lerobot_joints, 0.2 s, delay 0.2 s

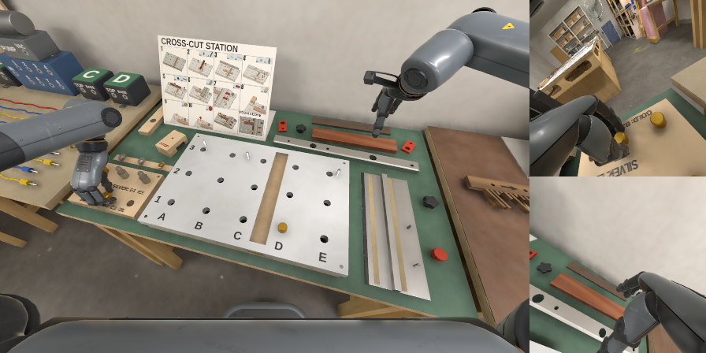R joints 75 89 -69 102 -110 68 -121, 591 -314 177, 0 -1 -100, 92 -38 0, 96, tips 17 -11 122, 29 104 124, 6 105 125, -18 106 121. L joints 52 83 -65 97 102 -109 -159, 433 457 39, -1 2 -100, 100 -9 -1, 17, tips 17 -28 124, 25 -63 125, 6 -61 125, -14 -58 121. Torso joints 609. Base. Head 0 53. Camera 124 0 535, 60 0 -80, 0 -100 0
{"right_j1.pos": 74.8, "right_j2.pos": 88.5, "right_j3.pos": -69.1, "right_j4.pos": 101.9, "right_j5.pos": -110.0, "right_j6.pos": 68.0, "right_j7.pos": -120.8, "right_grip.pos": 100, "right_thumb_x.pos": 16.9, "right_thumb_y.pos": -11.5, "right_thumb_z.pos": 122.3, "right_index_x.pos": 28.8, "right_index_y.pos": 103.8, "right_index_z.pos": 124.3, "right_middle_x.pos": 5.6, "right_middle_y.pos": 105.2, "right_middle_z.pos": 124.6, "right_ring_x.pos": -17.9, "right_ring_y.pos": 105.6, "right_ring_z.pos": 121.1, "left_j1.pos": 51.9, "left_j2.pos": 83.1, "left_j3.pos": -64.9, "left_j4.pos": 96.9, "left_j5.pos": 101.9, "left_j6.pos": -109.3, "left_j7.pos": -158.8, "left_grip.pos": 18, "left_thumb_x.pos": 16.8, "left_thumb_y.pos": -28.0, "left_thumb_z.pos": 124.4, "left_index_x.pos": 24.9, "left_index_y.pos": -62.6, "left_index_z.pos": 125.4, "left_middle_x.pos": 5.6, "left_middle_y.pos": -60.6, "left_middle_z.pos": 125.2, "left_ring_x.pos": -13.6, "left_ring_y.pos": -58.4, "left_ring_z.pos": 121.2, "t1.pos": 608.5, "forward.pos": 0.0, "left.pos": 0.0, "turn_left.pos": 0.0, "pan.pos": 0.1, "tilt.pos": 53.0}

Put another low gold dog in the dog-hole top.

{"right_j1.pos": 74.8, "right_j2.pos": 88.5, "right_j3.pos": -69.1, "right_j4.pos": 101.8, "right_j5.pos": -110.0, "right_j6.pos": 68.0, "right_j7.pos": -120.8, "right_grip.pos": 100, "right_thumb_x.pos": 17.0, "right_thumb_y.pos": -11.6, "right_thumb_z.pos": 122.7, "right_index_x.pos": 29.1, "right_index_y.pos": 104.5, "right_index_z.pos": 124.0, "right_middle_x.pos": 5.6, "right_middle_y.pos": 105.0, "right_middle_z.pos": 124.6, "right_ring_x.pos": -18.0, "right_ring_y.pos": 105.8, "right_ring_z.pos": 121.1, "left_j1.pos": 52.1, "left_j2.pos": 83.1, "left_j3.pos": -64.8, "left_j4.pos": 96.8, "left_j5.pos": 102.2, "left_j6.pos": -109.9, "left_j7.pos": -158.8, "left_grip.pos": 0, "left_thumb_x.pos": 18.5, "left_thumb_y.pos": -48.5, "left_thumb_z.pos": 117.7, "left_index_x.pos": 23.8, "left_index_y.pos": -47.4, "left_index_z.pos": 120.8, "left_middle_x.pos": 5.6, "left_middle_y.pos": -56.3, "left_middle_z.pos": 122.8, "left_ring_x.pos": -12.8, "left_ring_y.pos": -54.5, "left_ring_z.pos": 121.3, "t1.pos": 608.4, "forward.pos": -0.1, "left.pos": 0.0, "turn_left.pos": 0.0, "pan.pos": 0.2, "tilt.pos": 53.0}
